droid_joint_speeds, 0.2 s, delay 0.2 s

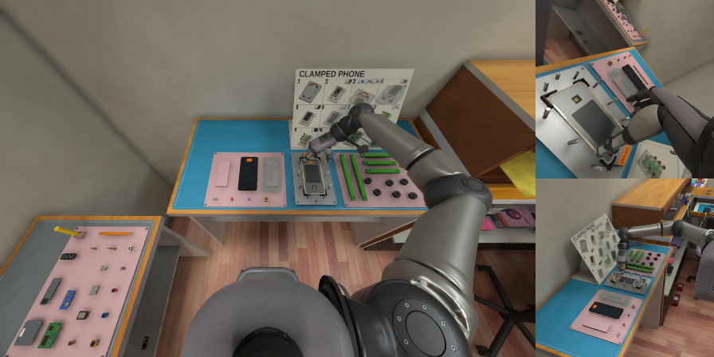R joints 81 52 92 76 -56 -77 -78, 507 -174 80, -6 0 -100, -11 99 1, 61, tips 13 -11 103, 13 89 104, 5 37 63, -8 34 56. Torso joints 831. Base. Head 0 59. Camera 119 -2 603, 51 0 -86, 0 -100 0

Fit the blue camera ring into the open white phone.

[-0.04, 0.06, 0.06, 0.69, -0.25, 0.36, 0.62, 0.46, 0.000, 0.047, -0.025, 0.000, -0.043, -0.026, 0.000, 0.000, 0.000, 0.000, 0.000, 0.000, -0.001, 0.000, 0.000, 0.00, 0.00, 0.00]
